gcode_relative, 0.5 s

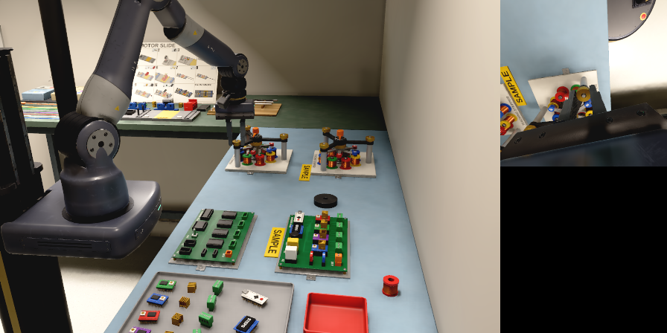R 334 370 92, 1 0 -100, -100 -9 -1, 25. Base. Camera 570 -952 540, -14 92 -37, 99 14 -3

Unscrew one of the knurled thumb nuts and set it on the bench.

G91 G1 X0.4 Y0.1 Z0.2 A-0.2 B0.4 C63.6 S0.0
